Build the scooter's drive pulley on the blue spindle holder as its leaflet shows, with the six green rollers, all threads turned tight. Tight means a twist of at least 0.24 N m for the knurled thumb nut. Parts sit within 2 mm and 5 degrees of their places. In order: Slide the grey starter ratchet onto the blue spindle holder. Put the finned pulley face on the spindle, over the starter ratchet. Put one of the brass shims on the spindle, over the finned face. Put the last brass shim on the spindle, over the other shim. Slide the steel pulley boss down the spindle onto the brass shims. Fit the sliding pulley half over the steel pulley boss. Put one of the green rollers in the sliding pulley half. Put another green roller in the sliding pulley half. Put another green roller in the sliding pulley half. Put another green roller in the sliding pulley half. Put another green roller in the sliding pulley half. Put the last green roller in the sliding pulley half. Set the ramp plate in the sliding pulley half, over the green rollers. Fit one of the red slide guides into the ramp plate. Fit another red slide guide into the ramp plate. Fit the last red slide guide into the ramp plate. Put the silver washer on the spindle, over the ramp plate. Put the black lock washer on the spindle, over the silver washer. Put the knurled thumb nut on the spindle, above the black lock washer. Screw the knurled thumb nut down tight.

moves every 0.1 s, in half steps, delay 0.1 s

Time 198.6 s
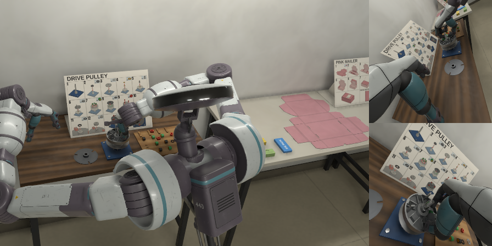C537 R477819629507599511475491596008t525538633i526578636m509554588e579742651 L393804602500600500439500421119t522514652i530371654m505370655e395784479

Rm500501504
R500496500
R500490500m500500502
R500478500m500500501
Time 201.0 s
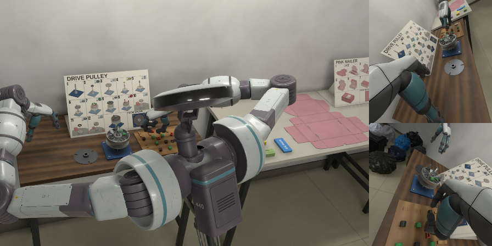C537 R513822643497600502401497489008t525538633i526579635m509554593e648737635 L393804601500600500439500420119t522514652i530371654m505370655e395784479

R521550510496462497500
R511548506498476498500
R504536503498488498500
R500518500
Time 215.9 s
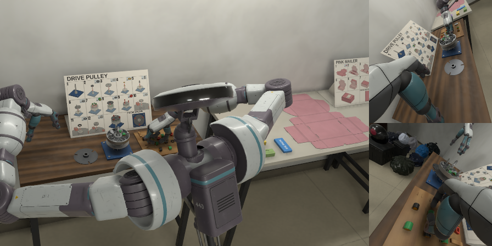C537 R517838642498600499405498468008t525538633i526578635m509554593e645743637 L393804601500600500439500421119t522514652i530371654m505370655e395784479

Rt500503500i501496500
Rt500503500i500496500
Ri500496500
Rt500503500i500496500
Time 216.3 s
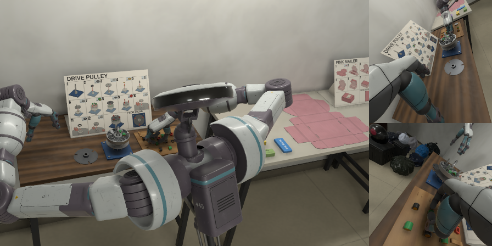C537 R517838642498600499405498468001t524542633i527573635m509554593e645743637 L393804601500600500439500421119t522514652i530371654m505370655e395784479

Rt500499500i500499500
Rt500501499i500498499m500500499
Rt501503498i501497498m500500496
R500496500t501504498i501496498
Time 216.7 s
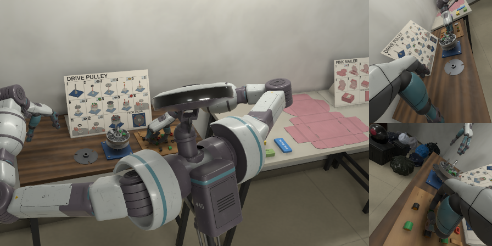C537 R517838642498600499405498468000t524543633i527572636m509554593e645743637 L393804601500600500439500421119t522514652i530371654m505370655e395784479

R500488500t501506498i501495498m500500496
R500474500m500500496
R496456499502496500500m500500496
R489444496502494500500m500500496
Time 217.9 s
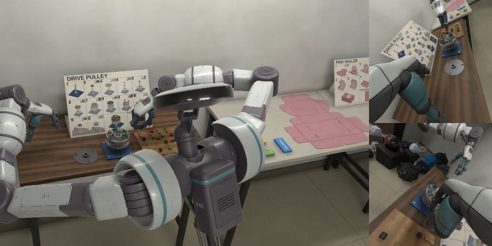C537 R494812637496600503414498449000t524543633i527572636m509555580e626734645 L393804602500600500439500420119t522514652i530371654m505370655e395784479

R403454474503478505500e403486519
R417468478503482505500e414488513
R432496483504484503500e427498509
R447514488504488503500
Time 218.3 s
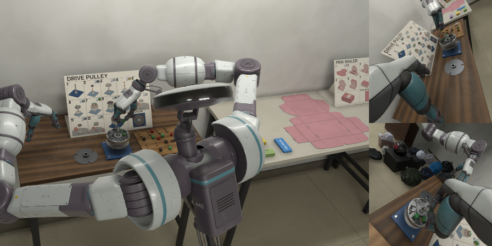C537 R474802633492600505423497436000t524543633i527572636m509556578e606730649 L393804601500600500439500421119t522514652i530371654m505370655e395784479

R467536494502490502500
R485552495500494502500
R496546499500496502500
R500532500
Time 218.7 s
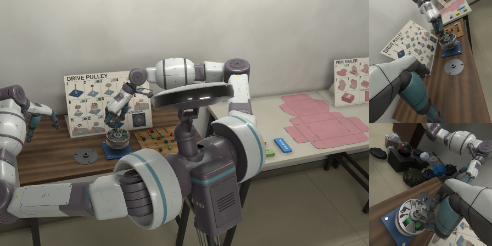C537 R466808631491599505428497430000t524543633i527572636m509556578e597734651 L393804601500600500439500421119t522514652i530371654m505370655e395784479

Re498504502
R500504500
hold
hold
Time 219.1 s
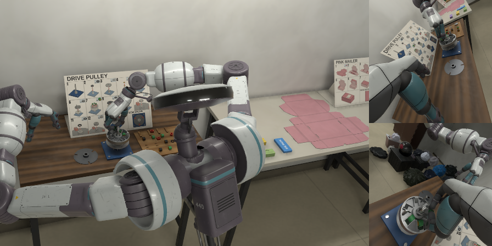C537 R466813631491599505429497430000t524543633i527572636m509556578e596736651 L393805601500600500439500421119t522514652i530371654m505370655e395785479

hold
hold
hold
hold
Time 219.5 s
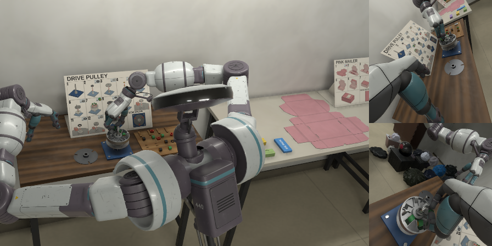C537 R466812631490599505429497430000t524543633i527572636m509556578e596736651 L393804602500600500439500421119t522514652i530371654m505370655e395785479

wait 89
R500512500500500502500
R502522502
R502528502498500502500
R500520502
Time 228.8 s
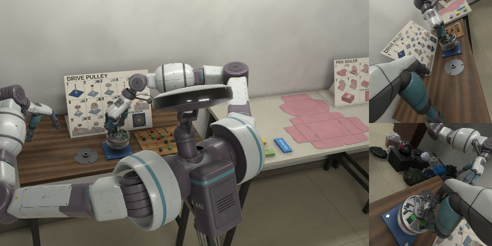C537 R466815631490599505429496430000t524543633i527572636m509556578e597737651 L393804601500600500439500421119t522514652i530371654m505370655e395785479

R500514500
hold
R500500500
hold
hold
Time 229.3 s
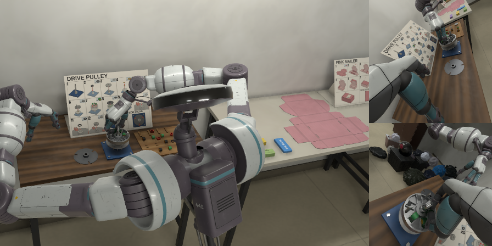C537 R466818631489599504429495430000t524543633i527572636m509556578e597739651 L393804602500600500439500421119t522514652i530371654m505370655e395785479

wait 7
Rt501505498i501494496
hold
hold
hold
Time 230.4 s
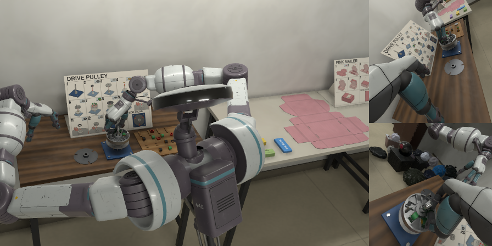C537 R466818631489599504429495430000t524543634i527571635m509556578e597739651 L393804601500600500439500421119t522514652i530371654m505370655e395785479

hold
hold
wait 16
Ri501495498
hold
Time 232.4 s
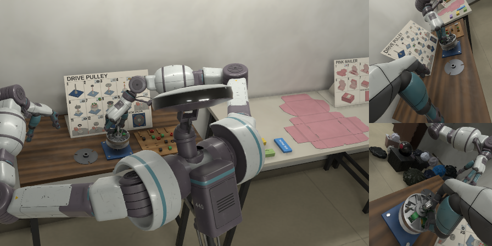C537 R466818631489599504429495430001t524542634i527571635m509556578e597739651 L393804601500600500439500421119t522514652i530371654m505370655e395785479

hold
hold
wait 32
Rt501506496i501496498
hold
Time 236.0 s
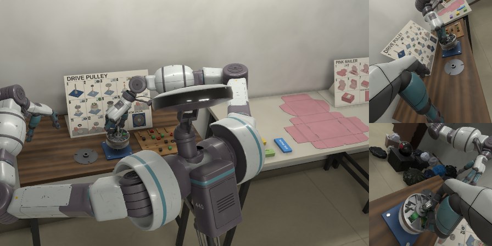C537 R466818631489599504429495430000t524543634i527571635m509556578e597739651 L393804601500600500439500421119t522514652i530371654m505370655e395785479

hold
hold
hold
hold
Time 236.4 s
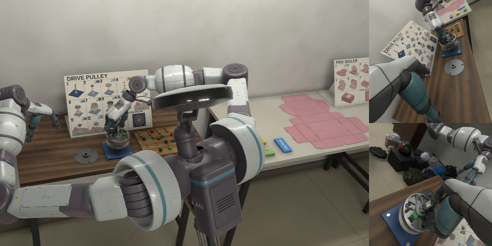C537 R466818631489599504429495430000t524543633i528572636m509556578e597739651 L393804601500600500439500421119t522514652i530371654m505370655e395785479

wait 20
Rt500505498i500494497
hold
R500502502498500502500
hold
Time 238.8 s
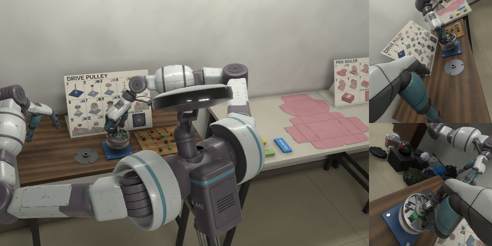C537 R466818631489599504429495430000t524543633i527572635m509556578e597739651 L393804601500600500439500421119t522514652i530371654m505370655e395785479

R500504502e498496500
R500506500
hold
R500506498
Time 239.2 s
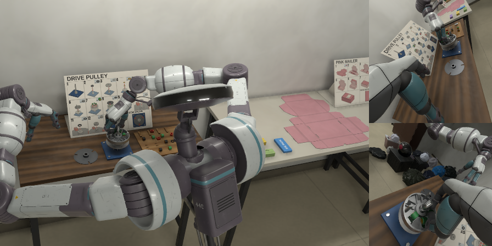C537 R466819631489599503429494430000t524543633i527572635m509556578e597739651 L393804601500600500439500420119t522514652i530371654m505370655e395785479

hold
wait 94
R502500502500504500500
R502500502500510500500
R503500505500520500500
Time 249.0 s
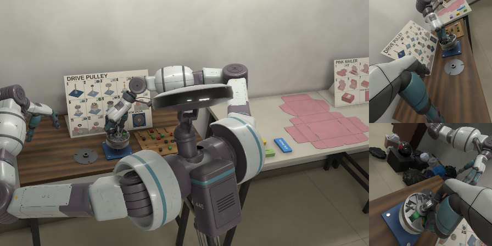C537 R466819632489599503428494431000t524543633i527572635m509556578e597739651 L393804601500600500439500421119t522514652i530371654m505370655e395785479

R505500505500528500500
R507500505500538500500
R507500505500546502500e525454495
R509500506502548502500
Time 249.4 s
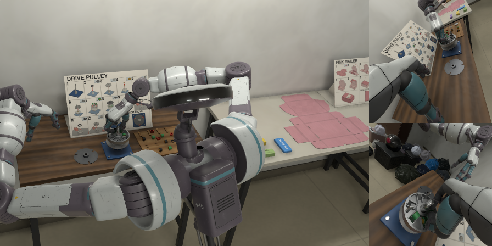C537 R466819633490599505417495445000t524543633i527572635m509556578e600736651 L393804602500600500439500421119t522514652i530371654m505370655e395785479

R511500506502548500500t501505499i501494497
R514506503500550500500e519484497
R509500504500550500500e529526499 Le497514504
R512504502500552500500e530552502
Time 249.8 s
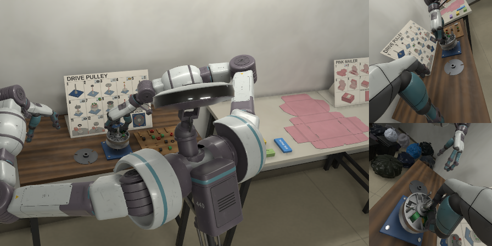C537 R469819634493599508402494480000t524543633i527572636m509556578e605730649 L393804601500600500439500420119t522514652i530371654m505370655e395786479

R511498504502554500500
R514502503502556502500
R512500500502556502500
R510500500502552500500
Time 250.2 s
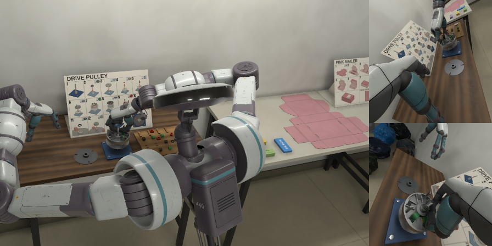C537 R471819634496599510402494517000t524543634i527571635m509556578e608737649 L393804602500600500439500421119t522514652i530371654m505370655e395785479

R508500499502544500500e483512503
R509502498502538500500
R507502497502530498500
R505500497502524498500
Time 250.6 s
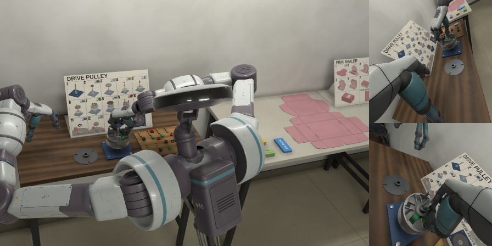C537 R473819634499599511410494543000t524543634i527571635m509556578e606739650 L393804601500600500439500421119t522514652i530371654m505370655e395785480

R505502497502518498500
R504502499502512500500
R502500498500506500500
hold
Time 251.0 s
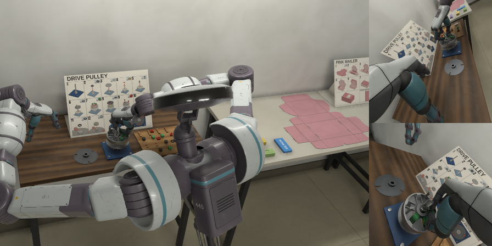C537 R474819634500599512416494555000t524543634i527571635m509556578e603740650 L393804601500600500439500421119t522514652i530371654m505370655e395785480

hold
hold
hold
hold
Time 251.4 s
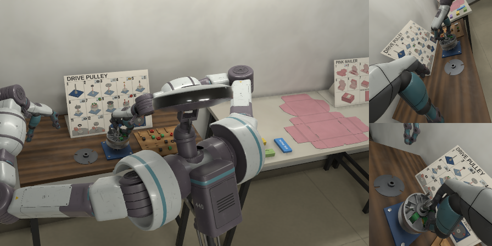C537 R474819634501599511417494555000t524543634i527571635m509556578e603740650 L393804601500600500439500421119t522514652i530371654m505370655e395785480

hold
hold
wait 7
Rt502506497i501495498
hold
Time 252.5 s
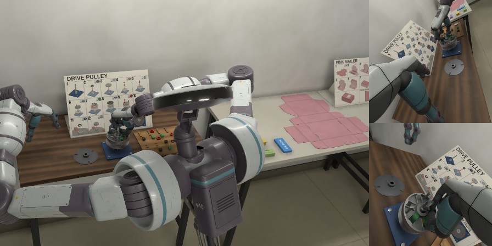C537 R474819634501599511417494555000t524543634i527571635m509556578e603740650 L393804601500600500439500421119t522514652i530371654m505370655e395785480

hold
hold
hold
hold
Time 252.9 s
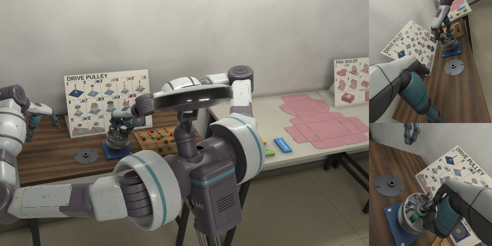C537 R474819634501599511417494555000t525543634i527571636m509556578e603740650 L393804601500600500439500421119t522514652i530371654m505370655e395785480

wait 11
Rt500504498i500497498
Rt500501500i500499500
Rt500499500i500501500
hold
Rt500498500i500502500
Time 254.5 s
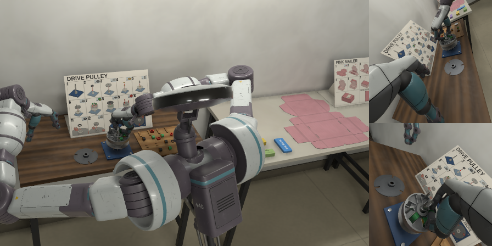C537 R474819634501599511417494555001t524543634i527572636m509556578e603740650 L393804601500600500439500421119t522514652i530371654m505370655e395785480

Rt500498500
Rt500495500i499504500
Rt500493500i499505499m500499505
Rm500500507
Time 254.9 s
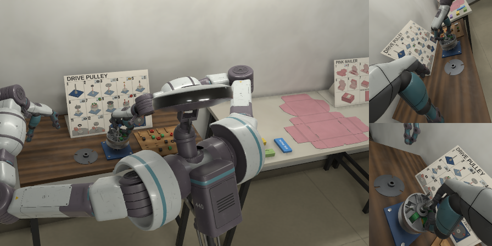C537 R474819634501599511417494555004t524541633i527574636m509556578e603740650 L393804601500600500439500421119t522514652i530371654m505370655e395785480

Rt500495500m500500507
R500500500i500501500m500500508
R500494500m500500507
R500486500m500499506
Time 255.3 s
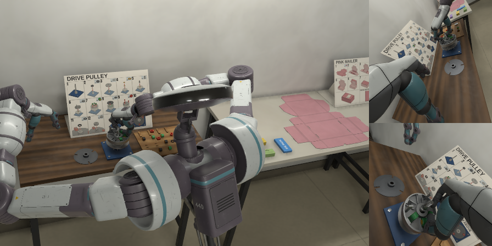C537 R474819634501599511417494555010t524536632i526578635m509555587e603740650 L393804601500600500439500421119t522514652i530371654m505370655e395785480

R500474500t500501500
R502466500t500503500
R502464500500498500500t500504500e505478497
R508468503500494500500e517476497
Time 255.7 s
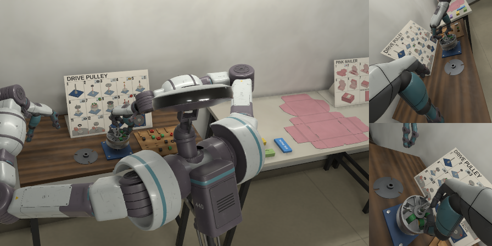C537 R474814634501599512417494555010t524536633i526578635m509554592e604738650 L393804602500600500439500421119t522514652i530371654m505370655e395785480

R518474512500488500500
R538492523498480500500
R556504537496470499500
R575524546494462499500e613506474
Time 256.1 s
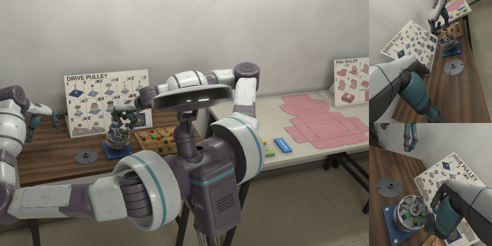C537 R477809636500599512413494548007t524538633i526578635m509554592e611735649 L393804601500600500439500421119t522514652i530371654m505370655e395785480

R588538553492456499500e620508467
R591544558492452501500e606494465
R586546554492454501500e587500467
R576536551494458501500e568500472
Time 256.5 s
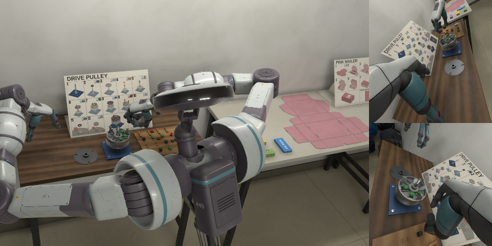C537 R496817646497600507402496517007t524538633i526578635m509554592e637736641 L393804601500600500439500421119t522514652i530371654m505370655e395785479

R573534546494462499500
R573540544494462497500
R573536546494462497500e536536482
R569536545494462497500e527540487
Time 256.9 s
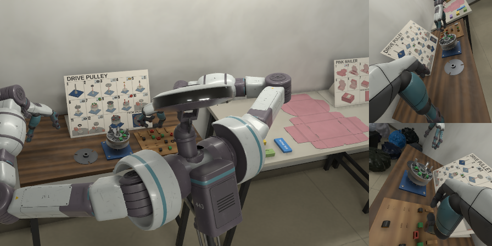C537 R509823654496600504400497494007t524538633i526578635m509554592e644738637 L393804601500600500439500420119t522514652i530371654m505370655e395785479

R564538540494464497500e514536492
R546538529496474497500
R523530517498484498500
R509524504
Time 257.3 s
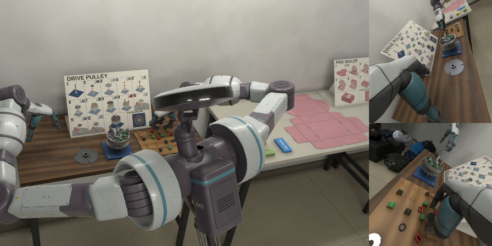C537 R522830661497600500404497471007t524538633i526578635m509554592e649744635 L393804602500600500439500421119t522514652i530371654m505370655e395785479

hold
hold
hold
hold
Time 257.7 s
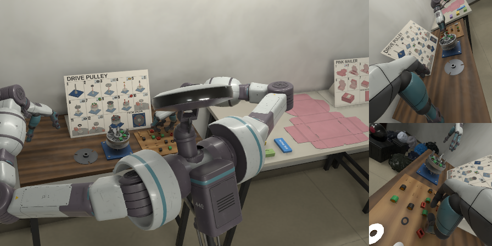C537 R523833662498600500405498468007t524538633i526578635m509554592e648745635 L393804601500600500439500421119t522514652i530371654m505370655e395785479

hold
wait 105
R501506494
R503510486
R503518484
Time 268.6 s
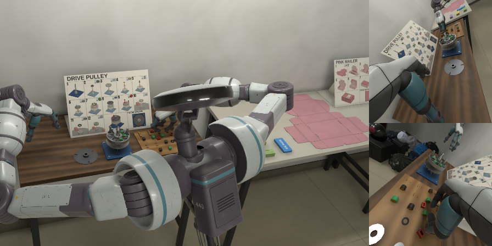C537 R523834661498600500405498468007t524538633i526578635m509554592e648745635 L393804601500600500439500421119t522514652i530371654m505370655e395785479

R502520488498500500500
R501520494
R500514498
R500508500
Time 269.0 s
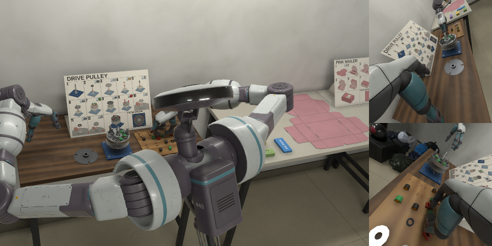C537 R523837659498600499405498468007t524538633i526578635m509554592e648747635 L393804601500600500439500421119t522514652i530371654m505370655e395785479

hold
hold
hold
hold
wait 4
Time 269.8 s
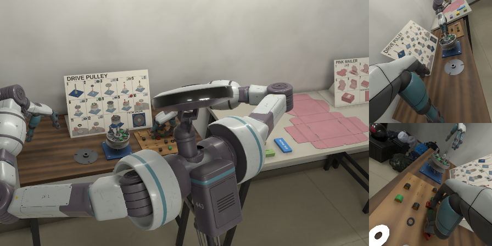C537 R523838659498600499405498468007t524538633i526578635m509554592e648747635 L393804601500600500439500421119t522514652i530371654m505370655e395785479

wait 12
Rt500501500i500497500
Rt500503500i501495500
hold
Rt500504500i501495500
Rt500503500i500496500
Rt500503500i500496500
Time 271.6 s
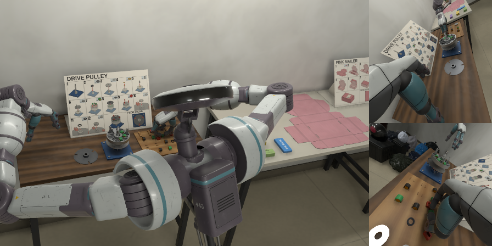C537 R523838659498600499405498468002t524541633i527573635m509554592e648747635 L393804601500600500439500421119t522514652i530371654m505370655e395785479

Rt500499500i500498500
Rt500501499i500498499
Rt500503498i500497498m500500497
Rt501505498i501496498m500499496
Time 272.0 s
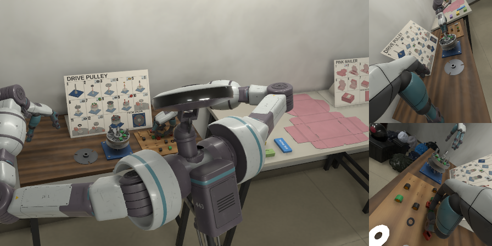C537 R523838659498600499405498468000t524542633i527571636m509554592e648747635 L393804601500600500439500421119t522514652i530371654m505370655e395785479

R500496500
R500486500t501506498i501495498m500500496
R498472498m500500496
R496454497502498500500i501494497m500500496
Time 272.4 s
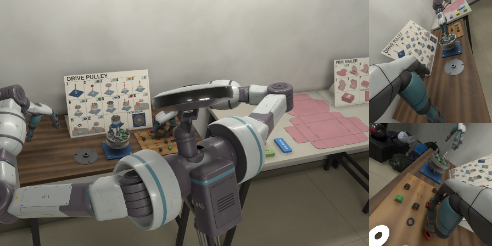C537 R523837659498600499405498468000t524542633i527571636m509553588e648747635 L393804602500600500439500421119t522514652i530371654m505370655e395785479

R488440490m500500496e504478499
R475432481502496500500
R459432468502494500500m500500496
R445438457502492500500
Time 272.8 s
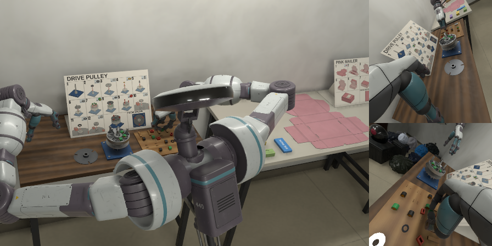C537 R521826657497600500406498467000t524542633i527571636m509554583e649743635 L393804601500600500439500421119t522514652i530371654m505370655e395785480

R429444452504492503500
R419454453504492503500m500501498e440484528
R405458452504492503500e425480533
R391462449504490503500e410476536
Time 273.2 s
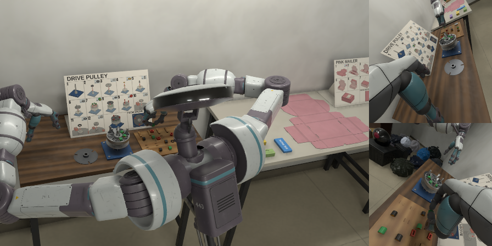C537 R508814649496600503408498462000t524542633i527571636m509554580e641741639 L393804601500600500439500421119t522514652i530371654m505370655e395785479

R384466448504490503500m500502499e398478536
R379462451505490505500e388478532
R389470453505490505500e396482525 Le498496498
R404482460506492503500e405490519
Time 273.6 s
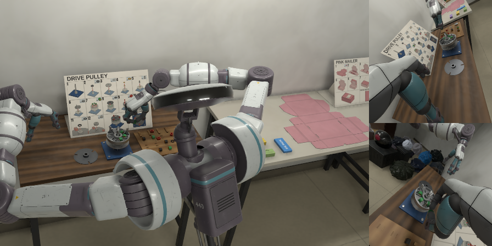C537 R485807639495600505410497456001t524542633i527571636m509556578e621736647 L393804602500600500439500421119t522514652i530371654m505370655e395785480

R424498470504494503500e423492512
R451526479502494502500
R469534490501496504500
R491542496
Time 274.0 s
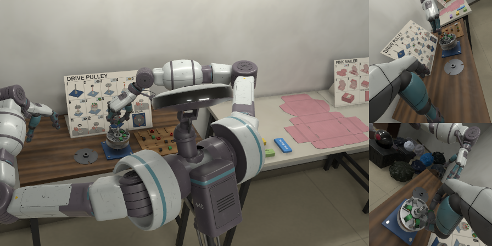C537 R468806633493599507413498451001t524542633i527571636m509556578e604734650 L393804601500600500439500420119t522514652i530371654m505370655e395784479

R498530500
R502514500
R500504498
hold
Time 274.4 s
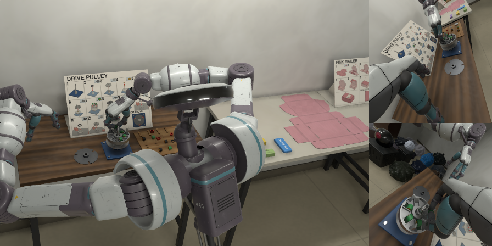C537 R467812633492599507413497450001t524542633i527571636m509556578e603737650 L393804602500600500439500421119t522514652i530371654m505370655e395784479

hold
hold
hold
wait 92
Rt500505498i501493496
